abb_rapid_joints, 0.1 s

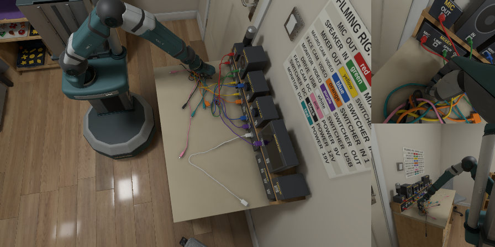R joints -85 37 101 7 9, 95 610 15, -10 -1 -100, 22 98 -3, 0, tips 16 40 124, 17 55 125, 7 44 66. Torso joints 506. Base. Camera 737 352 996, -37 10 -92, 17 98 4
MoveAbsJ [-84.8,36.6,100.8,6.9,9.2], vmax, fine, tool0;
g_MoveTo 0.0;
Set_thumb [15.8,39.9,123.6];
Set_index [16.8,55.3,124.7];
Set_middle [6.8,43.9,65.9];
Set_torso [506.2];
Set_base [0.0,0.0,0.0];

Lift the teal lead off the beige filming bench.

MoveAbsJ [-85.6,36.0,100.9,7.5,9.1], vmax, fine, tool0;
Set_thumb [15.6,48.8,120.5];
Set_index [17.9,46.2,121.5];
Set_middle [6.8,43.9,63.8];
